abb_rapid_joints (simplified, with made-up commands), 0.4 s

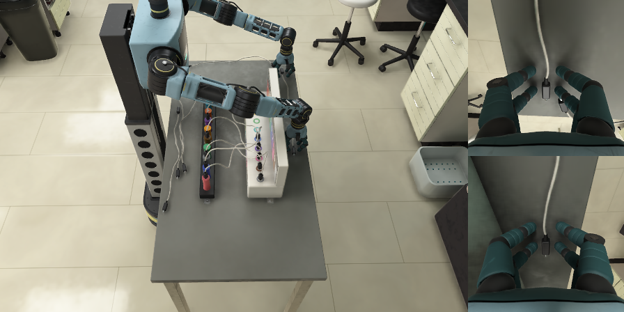R joints 76 13 -122 47 102 -57 36, 561 -168 16, 0 -5 -100, 100 -3 0, 28, tips 19 -22 131, 19 22 131, -19 22 131, -19 -22 131. L joints 47 28 -53 52 51 -77 20, 555 296 15, 0 4 -100, -100 -6 0, 28, tips 19 22 131, 19 -22 131, -19 -22 131, -19 23 131. Torso joints 794. Base. Camera 289 -1135 1306, 1 58 -82, 100 -1 0
T_ROB_R: MoveAbsJ [76.2,13.0,-122.0,46.9,102.2,-56.8,36.5], v10, fine, tool0;
T_ROB_R: g_MoveTo 27.6;
T_ROB_R: Set_thumb [18.5,-21.7,130.7];
T_ROB_R: Set_index [18.6,22.1,130.9];
T_ROB_R: Set_middle [-18.6,21.9,131.1];
T_ROB_R: Set_ring [-18.6,-21.9,130.9];
T_ROB_L: MoveAbsJ [47.0,27.9,-53.1,51.8,50.6,-77.4,19.9], v10, fine, tool0;
T_ROB_L: g_MoveTo 28.0;
T_ROB_L: Set_thumb [18.8,21.7,130.9];
T_ROB_L: Set_index [18.6,-22.4,131.0];
T_ROB_L: Set_middle [-18.6,-22.3,130.8];
T_ROB_L: Set_ring [-18.6,22.5,131.0];
Set_torso [793.8];
Set_base [0.0,0.0,0.0];

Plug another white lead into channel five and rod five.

T_ROB_R: MoveAbsJ [75.6,12.3,-121.8,45.4,102.5,-57.0,35.7], v20, fine, tool0;
T_ROB_R: g_MoveTo 18.8;
T_ROB_R: Set_thumb [18.5,-17.7,130.6];
T_ROB_R: Set_index [18.6,17.1,130.9];
T_ROB_R: Set_middle [-18.6,17.0,131.1];
T_ROB_R: Set_ring [-18.6,-16.9,130.9];
T_ROB_L: MoveAbsJ [47.3,27.4,-53.1,50.7,50.5,-77.1,19.6], v20, fine, tool0;
T_ROB_L: g_MoveTo 19.1;
T_ROB_L: Set_thumb [18.8,17.7,130.8];
T_ROB_L: Set_index [18.6,-17.4,130.9];
T_ROB_L: Set_middle [-18.6,-18.3,130.8];
T_ROB_L: Set_ring [-18.6,17.5,131.0];
Set_base [-0.1,0.0,0.0];
